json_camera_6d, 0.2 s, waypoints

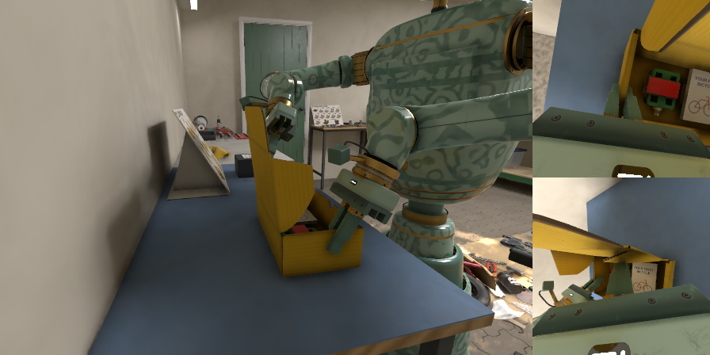R 2 -37 576, -22 89 -41, -39 31 87, 0. L 112 111 441, -45 88 15, -20 -26 95, 9. Base. Camera 278, -1 -96 -27
{"right": {"position": [0.002, -0.037, 0.576], "rotation": [-0.893, -0.349, -0.284, -0.395, 0.305, 0.867], "gripper": 0.000}, "left": {"position": [0.112, 0.111, 0.441], "rotation": [-0.868, -0.401, -0.292, -0.199, -0.259, 0.945], "gripper": 0.009}, "base": [0.000, 0.000, 0.000]}

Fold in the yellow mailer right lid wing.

{"right": {"position": [0.043, -0.041, 0.598], "rotation": [-0.904, -0.328, -0.274, -0.376, 0.305, 0.875], "gripper": 0.000}, "left": {"position": [0.112, 0.117, 0.442], "rotation": [-0.873, -0.390, -0.292, -0.199, -0.261, 0.945], "gripper": 0.034}, "base": [0.000, 0.000, 0.000]}
